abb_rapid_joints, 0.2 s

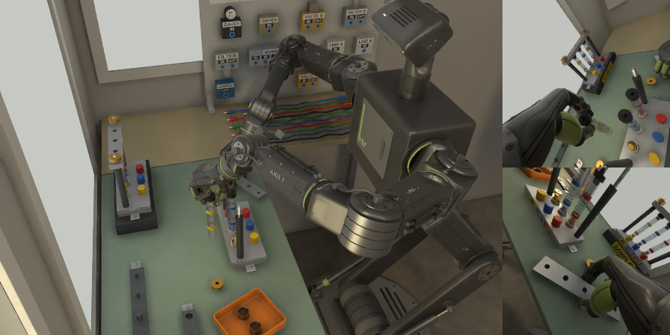R joints 72 75 -91 129 -129 44 -143, 403 -223 16, 3 2 -100, 86 51 4, 31, tips 15 22 124, 24 67 126, 6 68 125, -10 43 56, -22 42 51. L joints 109 33 -100 101 84 -53 35, 522 36 189, 4 -2 -100, -78 62 -4, 13, tips 15 -32 124, 24 -60 125, 6 -61 124, -10 -43 56, -22 -41 51. Torso joints 366. Base. Camera 625 874 959, -18 -76 -63, -97 24 0
T_ROB_R: MoveAbsJ [71.8,74.7,-91.3,129.2,-128.8,44.4,-142.7], vmax, fine, tool0;
T_ROB_R: g_MoveTo 30.7;
T_ROB_R: Set_thumb [14.9,21.6,124.4];
T_ROB_R: Set_index [23.6,67.1,125.5];
T_ROB_R: Set_middle [6.3,67.6,125.3];
T_ROB_R: Set_ring [-9.9,43.1,55.6];
T_ROB_R: Set_little [-21.9,42.1,50.8];
T_ROB_L: MoveAbsJ [108.8,33.4,-100.4,100.9,83.6,-53.1,35.3], vmax, fine, tool0;
T_ROB_L: g_MoveTo 13.4;
T_ROB_L: Set_thumb [14.8,-32.3,123.6];
T_ROB_L: Set_index [24.5,-60.1,125.0];
T_ROB_L: Set_middle [6.4,-61.3,124.2];
T_ROB_L: Set_ring [-10.3,-42.9,55.7];
T_ROB_L: Set_little [-21.7,-41.4,51.1];
Set_torso [365.6];
Set_base [0.0,0.0,0.0];

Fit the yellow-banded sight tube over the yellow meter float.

T_ROB_R: MoveAbsJ [71.8,74.7,-91.3,129.2,-128.8,44.4,-142.6], vmax, fine, tool0;
T_ROB_R: g_MoveTo 15.9;
T_ROB_R: Set_thumb [17.2,42.4,119.4];
T_ROB_R: Set_index [22.7,56.2,122.6];
T_ROB_R: Set_middle [5.4,58.0,122.1];
T_ROB_R: Set_ring [-10.1,43.4,55.5];
T_ROB_R: Set_little [-21.4,41.7,51.1];
T_ROB_L: MoveAbsJ [111.1,37.0,-100.0,109.5,82.5,-55.2,40.6], vmax, fine, tool0;
T_ROB_L: g_MoveTo 0.0;
T_ROB_L: Set_thumb [16.9,-48.7,118.3];
T_ROB_L: Set_index [22.5,-50.7,121.9];
T_ROB_L: Set_middle [6.1,-53.8,121.2];
T_ROB_L: Set_ring [-10.6,-43.3,55.4];
T_ROB_L: Set_little [-21.3,-41.3,51.5];
Set_torso [364.7];
